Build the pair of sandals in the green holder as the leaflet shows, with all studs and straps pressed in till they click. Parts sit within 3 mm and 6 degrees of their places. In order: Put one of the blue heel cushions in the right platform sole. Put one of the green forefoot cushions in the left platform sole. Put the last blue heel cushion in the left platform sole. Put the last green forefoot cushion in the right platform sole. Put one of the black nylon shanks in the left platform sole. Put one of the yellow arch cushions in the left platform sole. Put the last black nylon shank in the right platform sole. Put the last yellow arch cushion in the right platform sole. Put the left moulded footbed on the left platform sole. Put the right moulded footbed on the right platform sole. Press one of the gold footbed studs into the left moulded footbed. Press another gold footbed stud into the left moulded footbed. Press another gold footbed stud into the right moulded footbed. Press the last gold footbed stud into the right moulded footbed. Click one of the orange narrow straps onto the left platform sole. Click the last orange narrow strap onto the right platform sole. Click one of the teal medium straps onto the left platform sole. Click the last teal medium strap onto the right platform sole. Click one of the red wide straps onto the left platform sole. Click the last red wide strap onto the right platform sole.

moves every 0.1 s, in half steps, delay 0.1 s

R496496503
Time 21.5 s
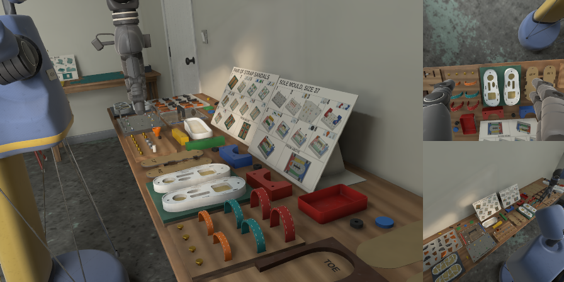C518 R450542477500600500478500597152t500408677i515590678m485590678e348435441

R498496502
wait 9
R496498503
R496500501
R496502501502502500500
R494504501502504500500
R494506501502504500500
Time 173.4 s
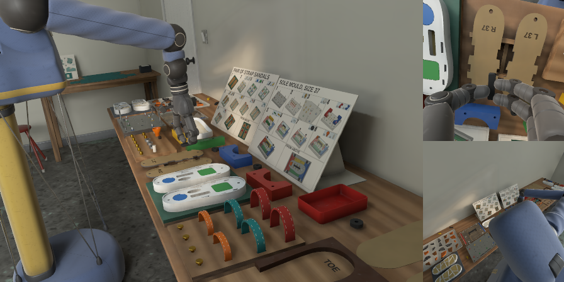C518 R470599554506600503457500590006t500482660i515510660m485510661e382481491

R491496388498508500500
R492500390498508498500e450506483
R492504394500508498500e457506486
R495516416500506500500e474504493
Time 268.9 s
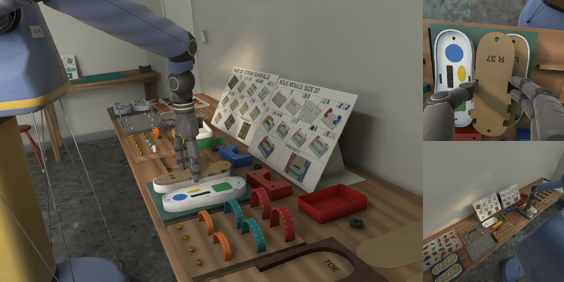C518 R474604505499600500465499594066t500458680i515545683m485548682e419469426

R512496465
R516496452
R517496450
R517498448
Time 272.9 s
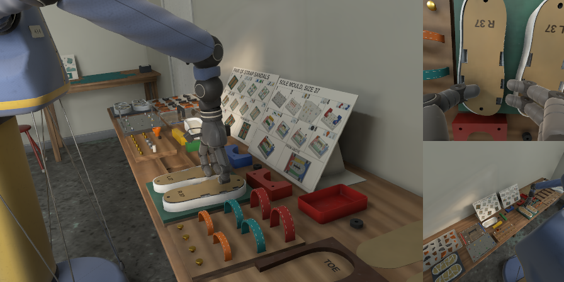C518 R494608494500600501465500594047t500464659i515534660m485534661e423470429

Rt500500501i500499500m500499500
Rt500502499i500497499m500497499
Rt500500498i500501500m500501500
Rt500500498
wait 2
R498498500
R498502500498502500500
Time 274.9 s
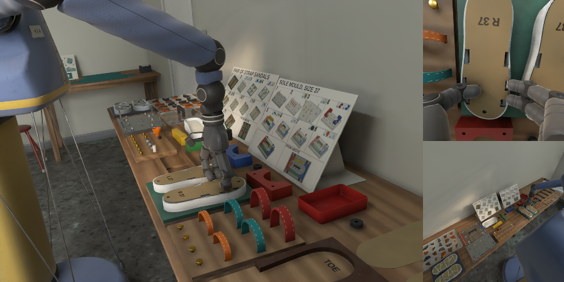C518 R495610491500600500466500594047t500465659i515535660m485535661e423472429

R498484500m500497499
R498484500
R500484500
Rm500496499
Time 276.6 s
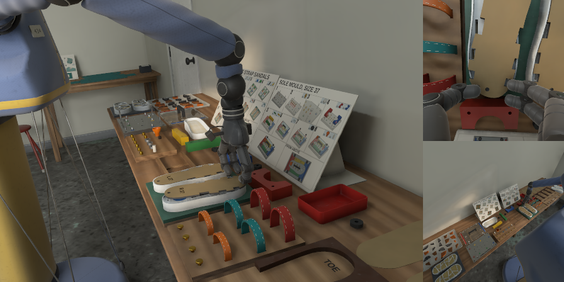C518 R509608493500600500466500594046t500465659i515534660m485533660e431471437

hold
R499502504500498500500
R499506504
R497508505
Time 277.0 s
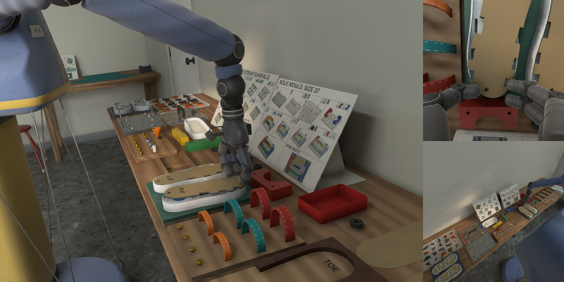C518 R509609494500600500465500594046t500465659i515534660m485533660e431471437

R496508503
R498506500
R495506497
R495506495
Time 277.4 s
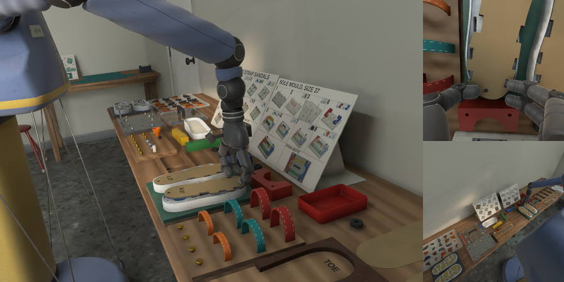C518 R509610494500600500465500594045t500465658i515533659m485533660e432472438

R492506491
R490504490i500500501
R490504488
R492502489t500498502
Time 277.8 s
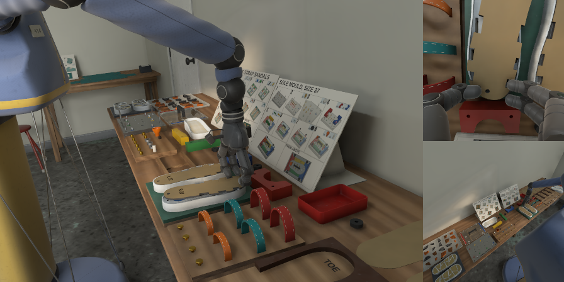C518 R508610492500600500466500594044t500466657i515534660m485533660e431472437

R493496493
R495492497t500497503m500499500
R496488501
R498486502
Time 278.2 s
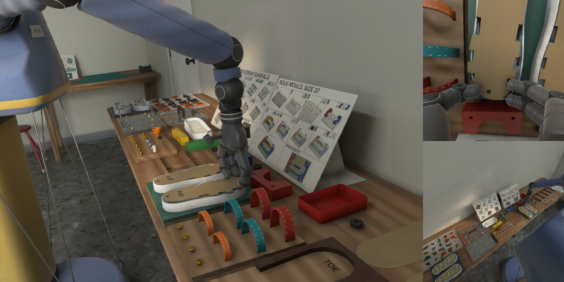C518 R507610491500600500465500594047t500465659i515534660m485535660e430472436

R498484502t500499500
R496486503t500501499
R496490503
Rt500501499
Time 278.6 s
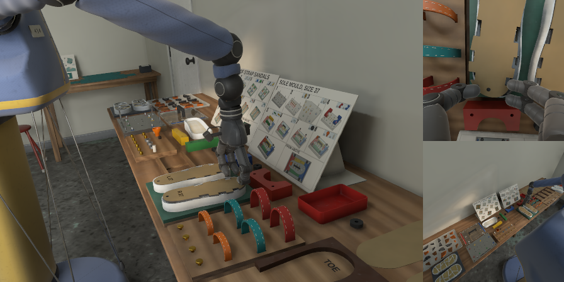C518 R507607491500600500465500594047t500464659i515534660m485534660e429471435

hold
hold
R477496496500498500500
R454494492500496500500
R435492488500496500500e463496466
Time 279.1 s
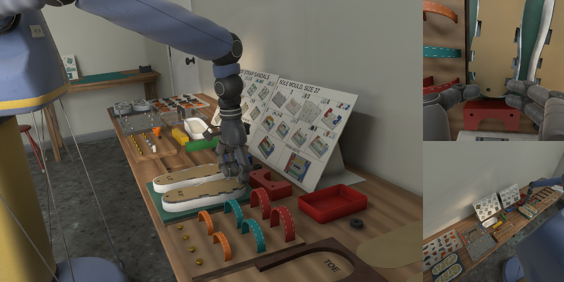C518 R506607490500600500465500594046t500465659i515534660m485534660e428471434

R430492486500496500500e461494467
R428492487500494500500
R426494487500494500500
R426492487500494500500
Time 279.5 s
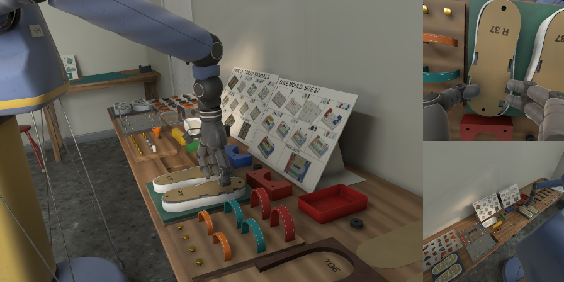C518 R490606487501600500461500592046t500465659i515534660m485534660e416470423

R426494487500494502500
R428494487500494502500e453498468
R430496486
R443502490500496500500
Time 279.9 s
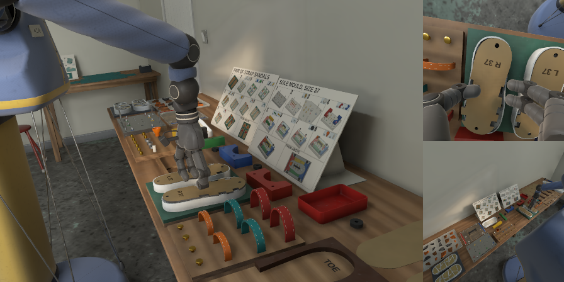C518 R477606484500600500457500590046t500465659i515534660m485534660e408470417

R458512494
R477510498
hold
hold
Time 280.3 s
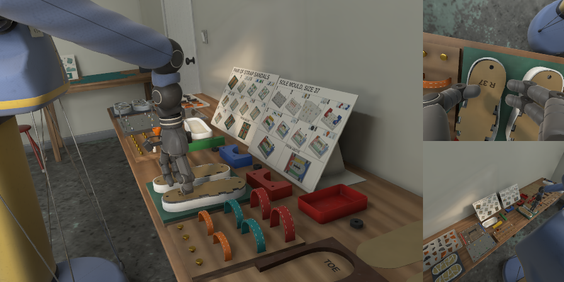C518 R468608482501600500456500590046t500465659i515534660m485534660e401471413

hold
hold
R498502502
R498506502e502514502
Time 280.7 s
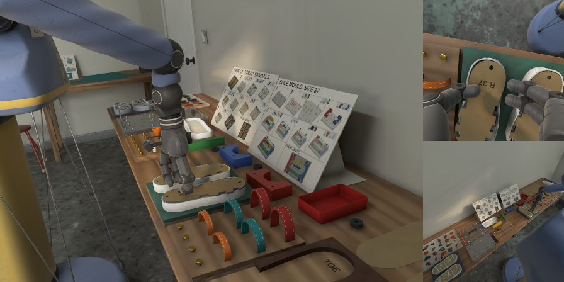C518 R468608482500600500456500590046t500465659i515534660m485534660e401471413

R498508502500500502500e502522502
R498508502e500524500
R498508500
R499502496
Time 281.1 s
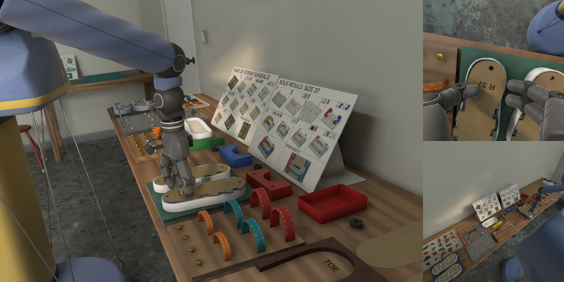C518 R468610482499600500456500590046t500465658i515534660m485534660e402474414

R499500494
R501500494
R502500491t500498501
R502500491
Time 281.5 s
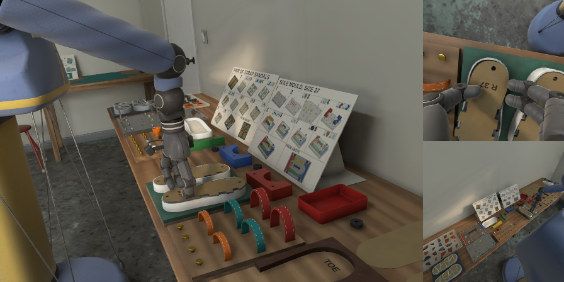C518 R469610481500600500456500590045t500467658i515535660m485534660e401475413

R501498492t500497502
R499492496i500498499
R500488498
R498486500
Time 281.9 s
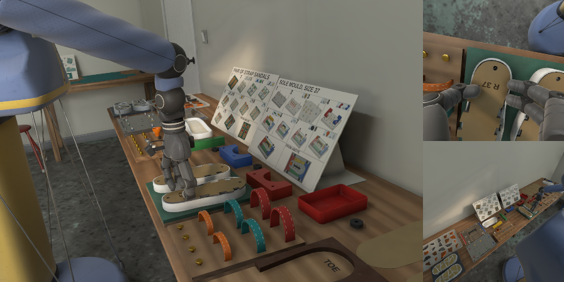C518 R469609479499600500456500590047t500464659i515534660m485534660e400475413

R498484502t500501499
R498484502
R498488502
R498492502
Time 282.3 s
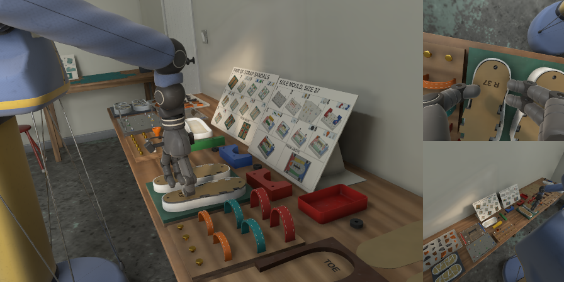C518 R469607479499600500456500590046t500465659i515534660m485534660e400474412

hold
hold
R519496503498502500500
R543496502498506498500
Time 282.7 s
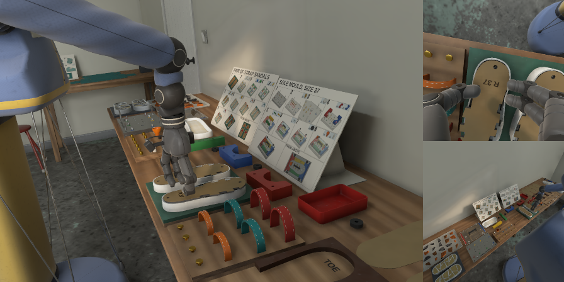C518 R469607479499600500456500590046t500465659i515534660m485534660e399474412

R562496505500508498500
R566496506500506500500e546500530
R570496505500506500500e551494533
R570494505500508498500
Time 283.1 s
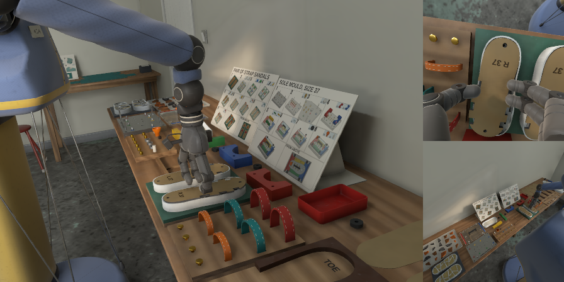C518 R483607480499600500460500592046t500465659i515534660m485534660e407473417

R570494505500508498500
R566496504498508498500
R556502504
R539508503500502498500
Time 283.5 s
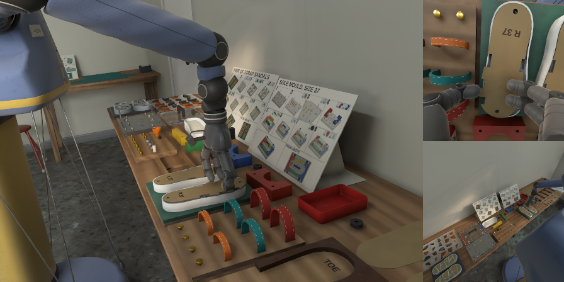C518 R498606481499600500466500594046t500465659i515533660m485534660e417473424

R519506503500502498500
R504500501
hold
hold
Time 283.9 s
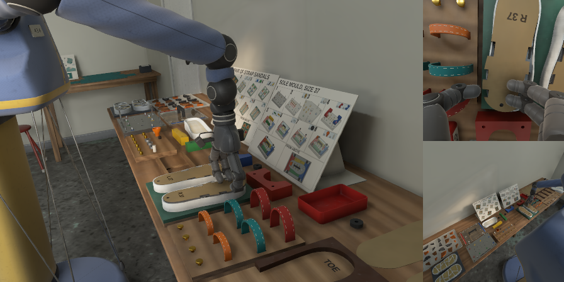C518 R502608481500600499466500594046t500465659i515533660m485534660e421474427

hold
R498502502
R497506505502498500500
R495504507
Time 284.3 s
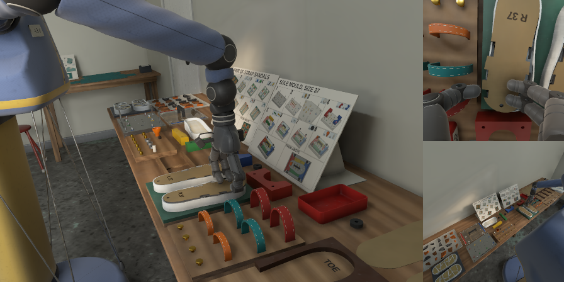C518 R502609481500600500466500594046t500465659i515533660m485534660e421475427

R495498507
R498496511
R498498513
R498498513
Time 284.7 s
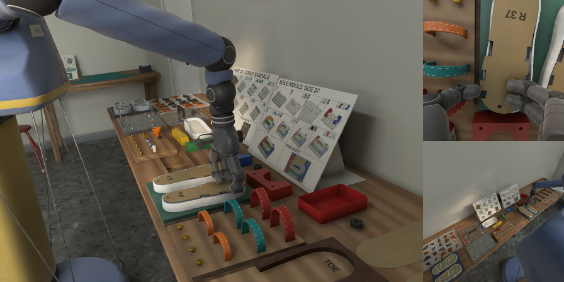C518 R502609482500600500466500594046t500465659i515533660m485534660e421475427

R498498511
R498498511e509498506
R500498510
R500498510
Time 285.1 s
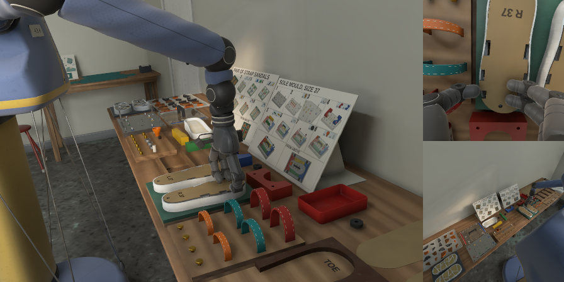C518 R502610484500600500466500594047t500464659i515533660m485533660e422475428

R498498509
R498498509
R495498507t500502500
R497498507
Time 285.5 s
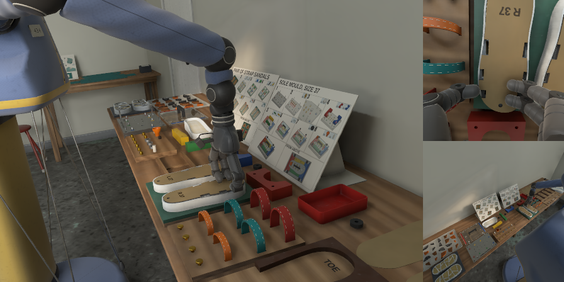C518 R502610485500600500466500594047t500463659i515533660m485533660e423475429

hold
Rt500503499m500501501
Rt500504499
hold
R509490504498502500500m500502501
R522482508t500505498
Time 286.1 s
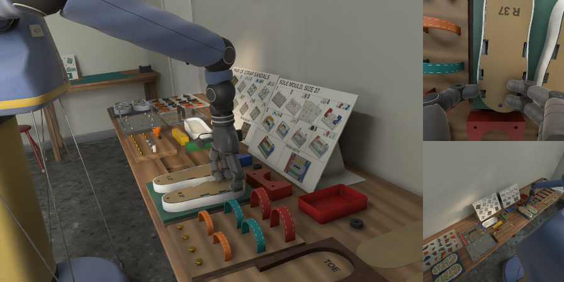C518 R502610486500600500466500594047t500463659i515533660m485533660e423475429

R535484512t500503499
R539492513t500499500m500499500
R543496512
R543496512
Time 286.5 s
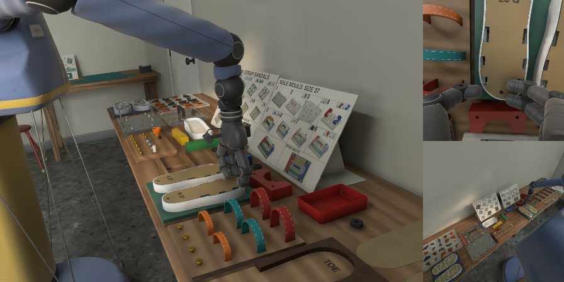C518 R508608488500600500466500594044t500467658i515533660m485534660e427474433

R543496512
R541496515t500499500
R535504512e531504533
R524510510
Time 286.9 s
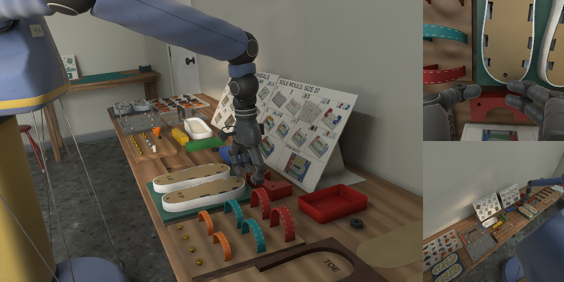C518 R518608490500600500466500594045t500466658i515533660m485533660e434475440

R511508504
hold
R498496500
hold
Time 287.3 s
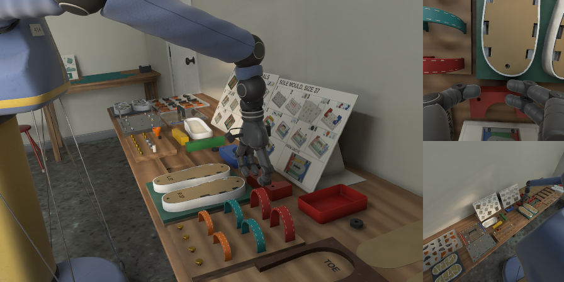C518 R521610491500600500466500594046t500465658i515533660m485533660e436475443

hold
R496500501
R496502499
R494500499
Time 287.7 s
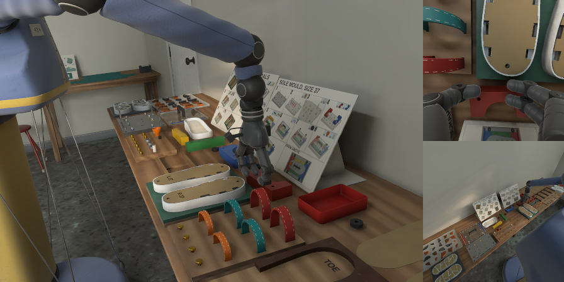C518 R521610491500600500466500594046t500465658i515533660m485533660e436476443

R492498499
R490496500
R492496499
R492496501
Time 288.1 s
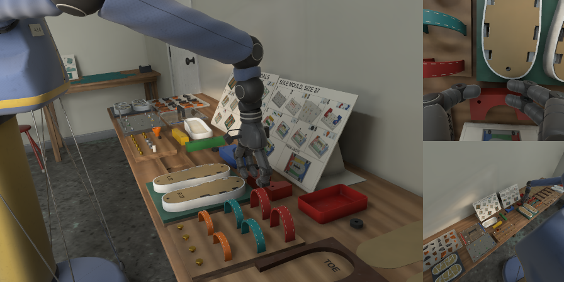C518 R520611490500600500466500594046t500465658i515533660m485533660e436476442

R492498501
R492498499
R494496499
hold
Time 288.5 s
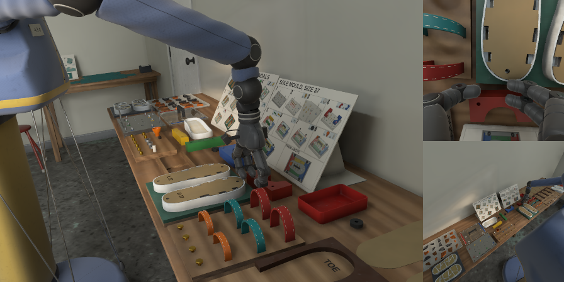C518 R519611490500600500466500594046t500465658i515533660m485533660e435476441

Ri500500501
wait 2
R496480501t500507500i500492500m500491500
R493462497500498500500t500510501i500488500m500488500
R483446487500496500500t500513501i500491500m500488500
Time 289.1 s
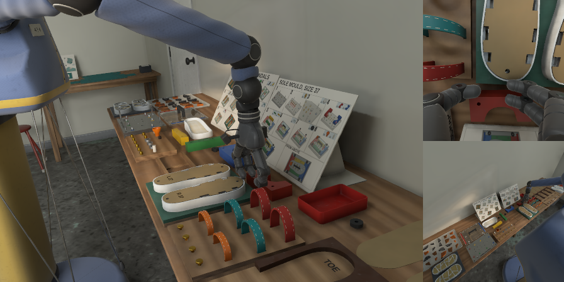C518 R519609490500600500467500594043t500466658i515532661m485532660e434475441

R471444473500490500500t500501499i500499499m500500499
R461456456500478500500t500502498i500499498m500500498
R449478442500468502500t500498500i500496500m500497500
R446490437500462502500t500502500
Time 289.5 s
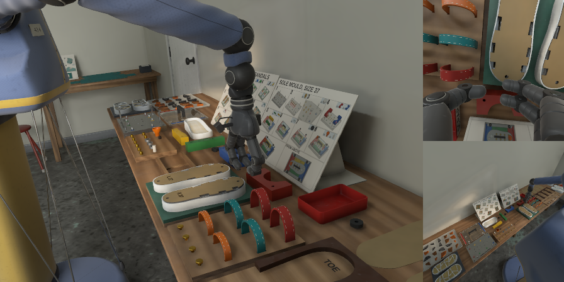C518 R514599484501600500459500591028t500474658i515525660m485524660e427470433

R445496435500462500500t500504501i500496501
R443496435500462500500t500502500i500500499m500500499
R443496435500462500500t500503499i500498499m500499499
R444496437500462502500t500499500i500499500m500499500
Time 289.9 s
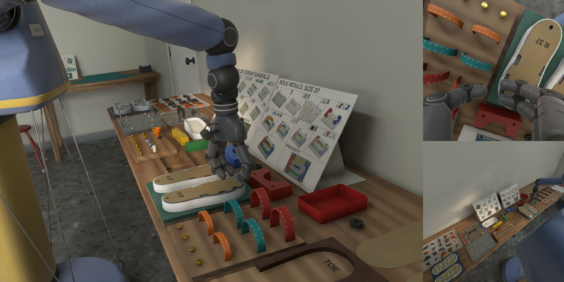C518 R503599470501600500435500576020t500478659i515521660m485520660e415469422

R442498438498460502500t500501499i500498500m500498500
R444496437498460500500t500501499i500498499m500497499
R443496435500462500500t500501500i500499500m500499500
R443498435500462500500t500501501i500500501m500501501
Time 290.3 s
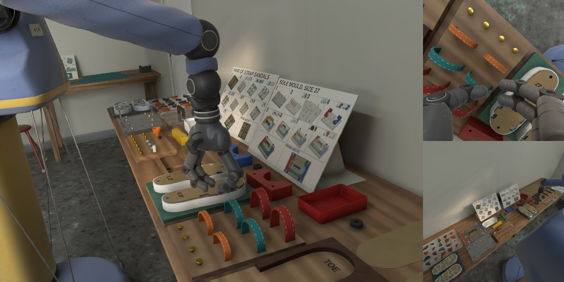C518 R491599456500600500416500554018t500478658i515519659m485518659e401469413

R444502437500462500500i500501501m500502501
R446512441498466502500
R451526444498470502500
R466542460500482500500e472528489
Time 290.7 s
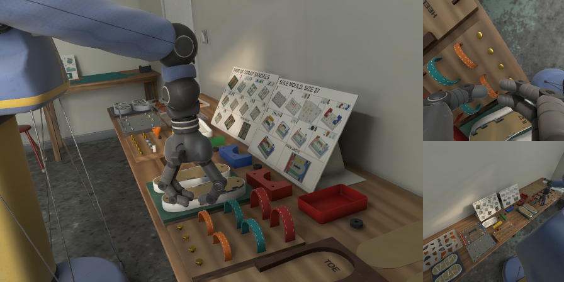C518 R480600442500600500404500529018t500479658i515519660m485519660e387470406

R480550477
R488542492
R496524501
R496512503
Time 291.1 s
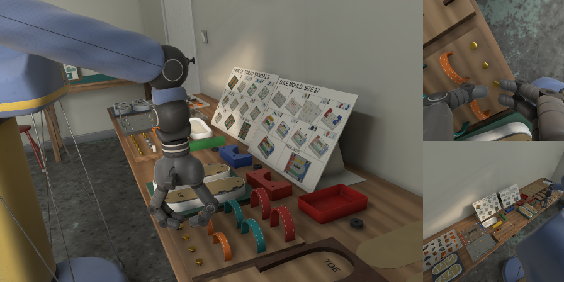C518 R475610436500600501402500521018t500479659i515519660m485519660e383475404

hold
hold
R498498502
R499500504498500500500
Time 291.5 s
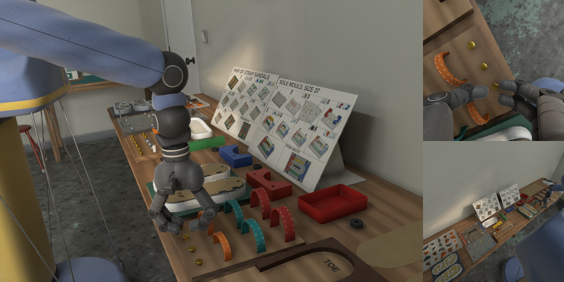C518 R475612436500600500402500521018t500479659i515519660m485519660e383475404

R498504509
R498506509
R495506507
R497506505
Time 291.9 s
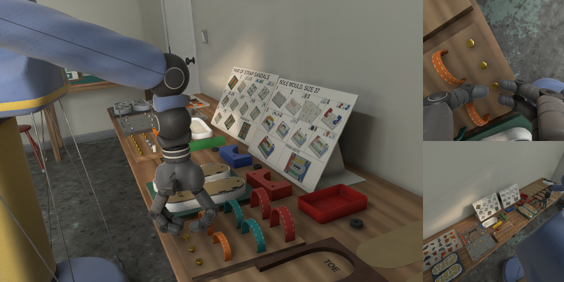C518 R475613437500600499402500521018t500479659i515519660m485519660e385476405

R496506503
R498508502
R498508502
R498506502
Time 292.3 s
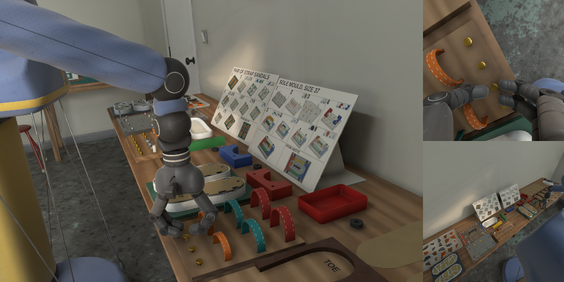C518 R474616437500600500402500521018t500479659i515519660m485519660e385476405

R498506502
R498506502
R498506500e500520502
R498504500
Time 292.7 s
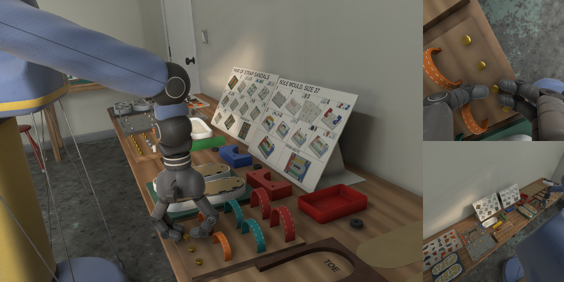C518 R475618437500600500402500521018t500479659i515519660m485519660e386477406

R496504501
R499502504
R498502502
R498502502
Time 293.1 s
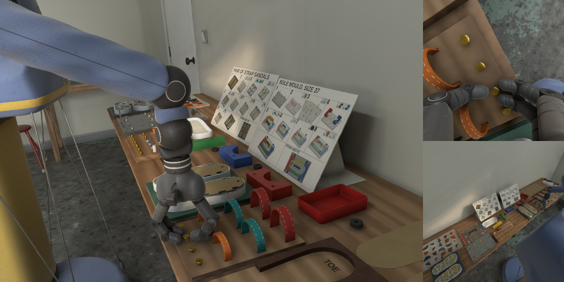C518 R474619437500600500402500521018t500479659i515519660m485519660e386479405

R498496502
hold
hold
hold
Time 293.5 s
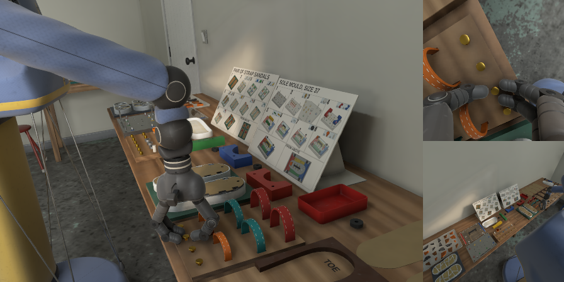C518 R475619437500600500402500521018t500479658i515519660m485519660e386479405

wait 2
R498496500t500505500i500495500m500495500
R500496500
Ri500495500m500495500
Rt500503500i500495500m500495500
Rt500503500i500495500m500495500
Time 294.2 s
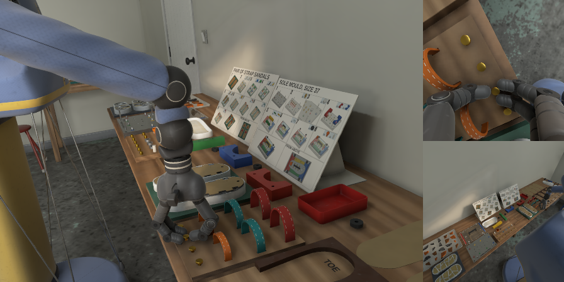C518 R475619437500600500402500521009t500484658i515515660m485515660e386479405

Rt500503500i500495500m500495500
Rt500498500i500495500m500501500
Rt500500499i500499499m500499499
Rt500503498i500498498m500498498
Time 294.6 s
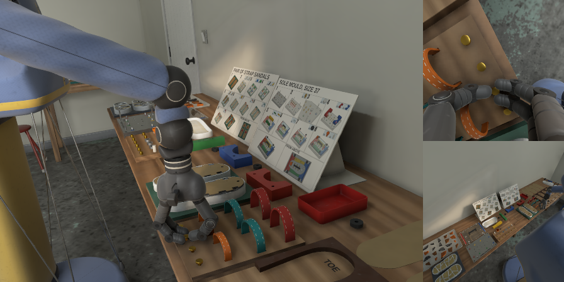C518 R475619437500600500402500521004t500485659i515511661m485512661e386479405

hold
R498494502t500503499i500499499m500498499
R498480502
R498464502
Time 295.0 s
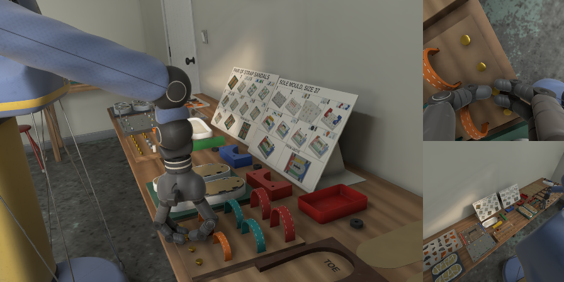C518 R475619437500600500402500521003t500485658i515511660m485511659e386479405

R499444506
R501428514
R507418535
R515418558i500498499
